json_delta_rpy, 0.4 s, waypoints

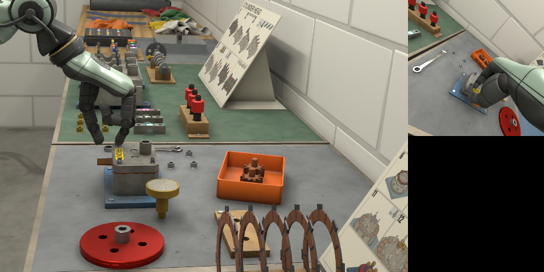R 441 198 96, 1 1 -100, 89 46 1, 7, tips 20 38 149, 21 76 151, 8 52 89, -13 49 80. Camera 910 -762 452, -27 91 -31, 95 30 5

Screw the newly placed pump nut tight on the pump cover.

{"arm": {"position": {"x": 18.3, "y": 2.3, "z": -5.4}, "rotation": {"roll": -0.4, "pitch": 0.5, "yaw": -0.7}, "thumb": {"thumb_x": 0.1, "thumb_y": -0.2, "thumb_z": 0.0}, "index": {"index_x": -0.4, "index_y": -2.1, "index_z": -0.3}, "middle": {"middle_x": -0.1, "middle_y": 0.6, "middle_z": -0.7}, "ring": {"ring_x": 0.0, "ring_y": 0.0, "ring_z": 0.1}}}
